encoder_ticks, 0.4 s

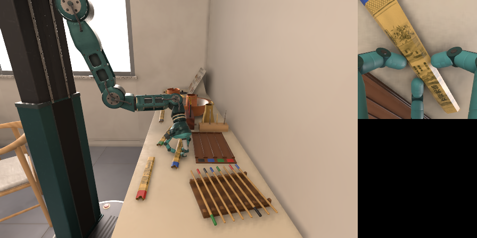R joints -24 11 79 -40 -83 -99, 449 87 1, 0 -2 -100, -58 81 -1, 37, tips 0 -25 136, 25 14 136, -22 13 135. Torso joints 761. Base. Camera 613 -666 460, -21 91 -35, 97 23 1
1771,2170,2948,1589,1106,927,37,0,-25,136,25,14,136,-22,13,135,761,0,0,2048

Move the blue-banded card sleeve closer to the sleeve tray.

1771,2169,2949,1589,1105,926,43,0,-31,137,27,16,136,-27,15,136,761,0,0,2048
